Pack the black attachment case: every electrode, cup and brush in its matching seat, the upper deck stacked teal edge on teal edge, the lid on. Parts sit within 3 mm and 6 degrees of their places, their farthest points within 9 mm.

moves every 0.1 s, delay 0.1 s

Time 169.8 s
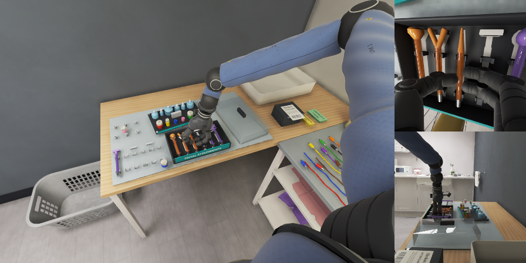C547 R497682402474596492591528530006t500485658i515513660m485514660e611544383

Rt500498500i500502500m500502500
Rt500497500i500503500m500503500
Rt500496500i500504500m500504500
Rm500503500
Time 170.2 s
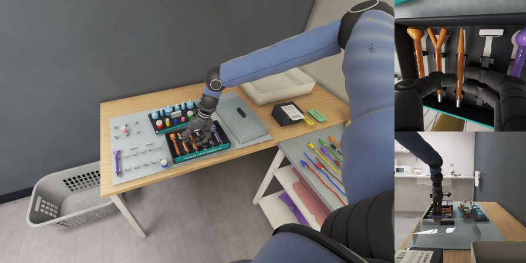C547 R497682402474596492591528530009t500483658i515514660m485515660e611544383

Ri500503500m500502500
hold
R499494498m500501500
R499488498
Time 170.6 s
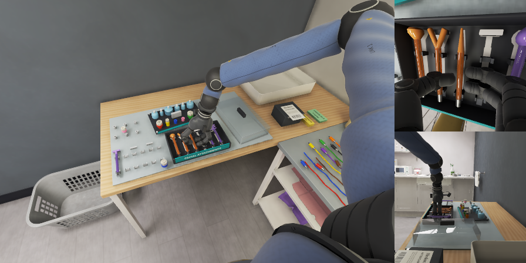C547 R497682401474596492591528530016t500480658i515518660m485518660e611544383

R497477498
R494465497
R485458494501500499500
R473460489501500497500e476476507
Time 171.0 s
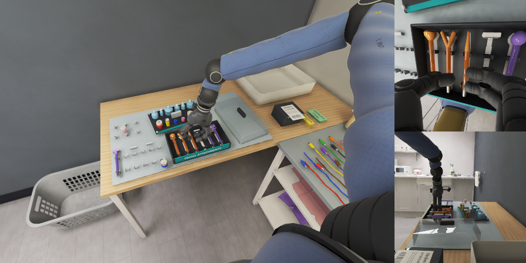C547 R496671401474596492591528530017t500480658i515519660m485519660e612540382

R469470488501500496500
R474485491
R485496494500499498500
hold
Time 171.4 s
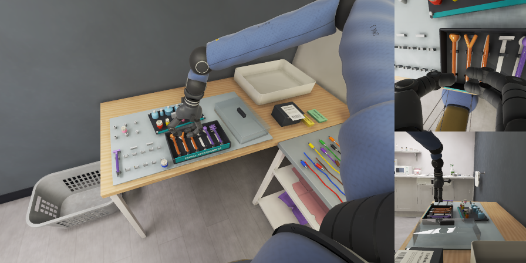C547 R486662397478597493592523530017t500480658i515519660m485519660e603532386

R498498498
hold
R499498498
hold
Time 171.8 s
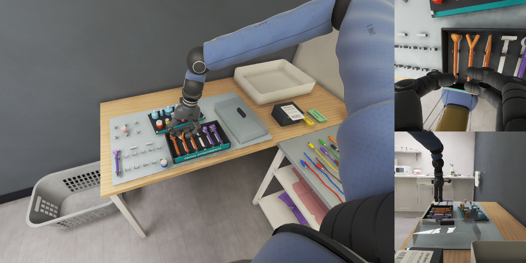C547 R484661397478597493592523531017t500480658i515519660m485519660e601531386

Rt500500501
Rt500492508i500508507m500508507
Rt500473518i500530518m500530518
Rt500446520i500549520m500549520
Rt500443511i500557511m500557511
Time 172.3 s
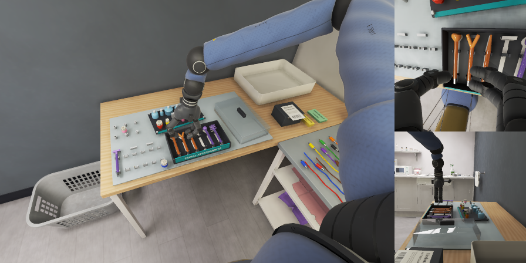C547 R485661397478597493592523531050t500464672i515536673m485536673e601531386

Rt500455501
Rt500476496
Ri500512497m500512497
hold
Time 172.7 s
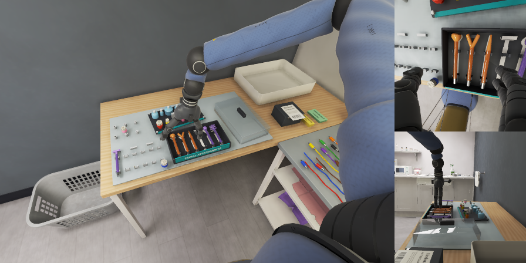C547 R485661397478597493592523531152t500409677i515584680m485584680e601531386

Rt500504500i500499499m500498499
R497499498t500512500i500489500m500489500
R494499497t500512500m500488500
R489498495501500499500t500510499i500490499m500489499
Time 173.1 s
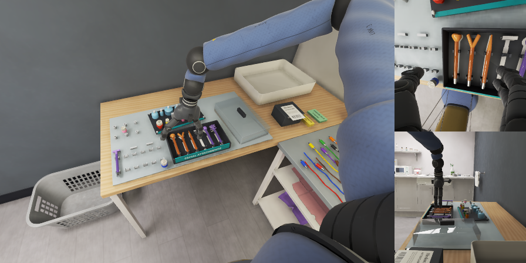C547 R484661397478597493592523531148t500413677i515584679m485583679e601531386

R484498494501500498500t500507499i500490499m500489499
R478498491501500497500t500506500i500490500m500489500
R473499489501500497500t500506500i500488500m500488500
R468499488501500496500t500507500i500488500m500487500e460497510
